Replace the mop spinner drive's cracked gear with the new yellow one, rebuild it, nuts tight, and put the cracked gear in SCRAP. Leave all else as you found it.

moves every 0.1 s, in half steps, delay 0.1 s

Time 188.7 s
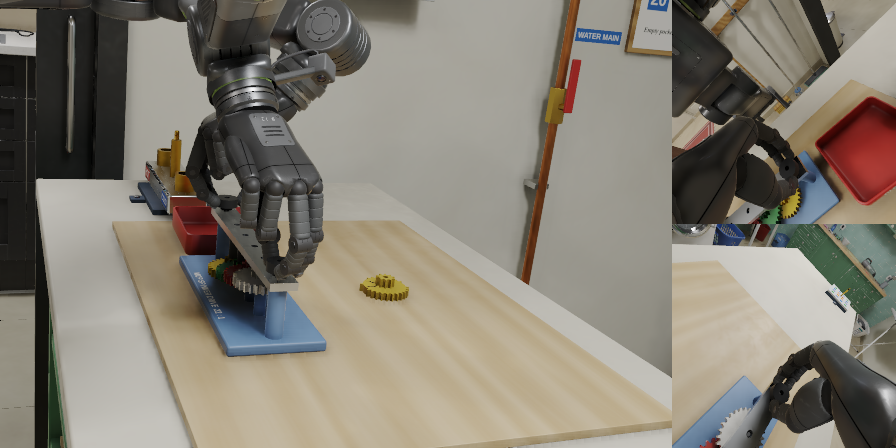C516 R495565438501600500556499417018t515530624i524562626m506564625r490542556l478542551e485488387 L476564490500600499598500519019t515470624i524436625m506437625r490457556l478458551e435506526

R498498499 Lt501487496i498508497m500505498
Rt502514496i498492497m500493497 Lt501491497i499505498m500503498
R498496499501498498500t501504499i500498499m500498499 L498496499500498500500t500497500i500502500m500501500
R496496499500496500500t500499500i500501500m500501500 L498496499500496500500t500501500i501499500m500499500
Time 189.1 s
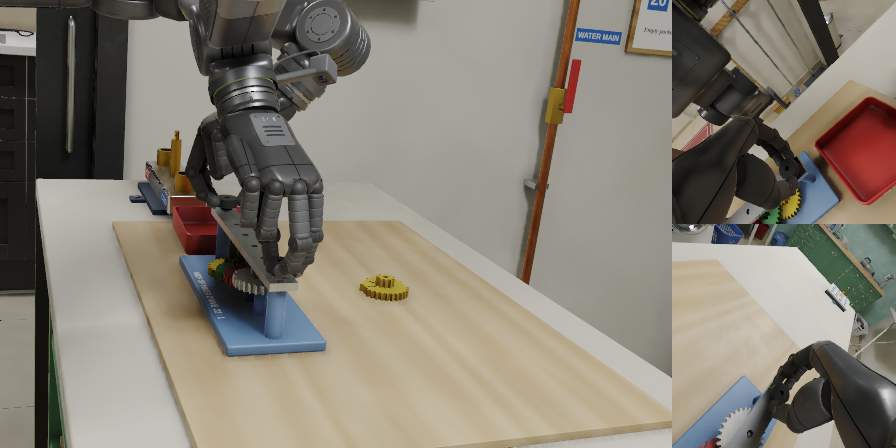C516 R495565438500600499556499417018t515530624i524562625m506564625r490542556l478542551e485488388 L476565490500600500598500519019t515471624i524436625m506437625r490457556l478458551e435505526

R496496499500492500500t500499500i500501500m500501500 L497496501500492500500t500501500i500499500m500499500
R497498501500482500500t500499500i500502500m500502500 L497498501501482498500t500502500i500498500m500498500
R498498499500458500500t500498500i500502500m500502500 L497498501501458498500t500502500i500497500m500498500e485502522
R496498499502432501500t500494500i500508500m500506500r500499502l500499501 L498498499500432500500t500506500i500493500m500494500r500501502l500501501
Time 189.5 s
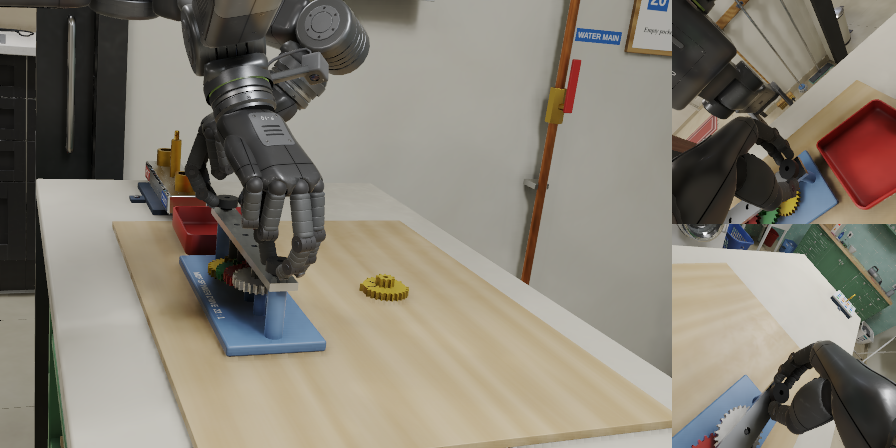C516 R495564438500600499564499423023t515528624i524565626m506566626r490542556l478542551e485487387 L476564490500600500596500529024t514473624i524434625m506434625r490457556l478458551e434506527

R496498499500410500500t500493500r500500504l500498504e498480439 L497498501500410500500m500494500r500501504l500502503e459502551
R498498499500396500500t500495500r500499503l501497504 L496498499500396500500t501504500i500496500l501502506
R498496499500390500500t500498500r500499506l501499505e493488405 L498496499500388500500i500499500r500501506l500501504e430494572
R497498497500386500500r500499505 L498498499498386499500
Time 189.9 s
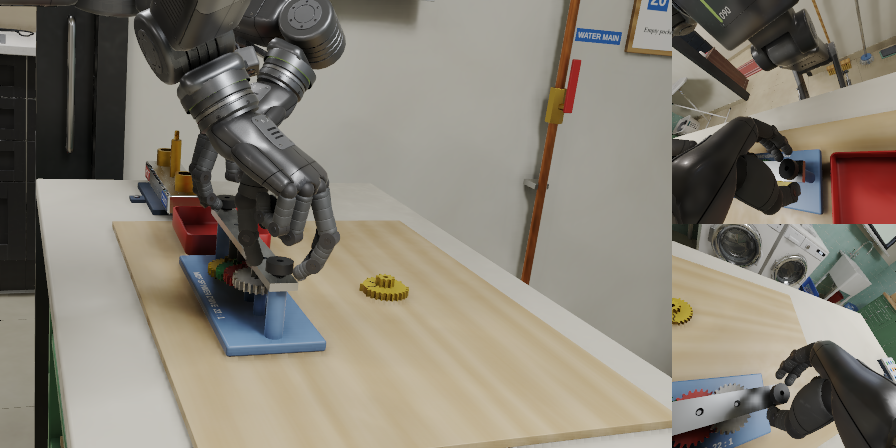C516 R495565438500600500598500479035t515521624i524572626m506572626r490541560l478539555e484484375 L476564491500600501558500581035t515478624i524428625m507428625r490458560l478460555e426506537

R497498497500386500500r500499505l500500503e481504386 L498498499499386497500r500500503l500500502e414486563
R499498497502388501500r500500502 L496498499501388498500r500500502
R501496498502394501500r500500502l500500502e474502411 L496496499501394498500r500500502e430464544
R500498496502404501500 L498496499499404497500l500500502
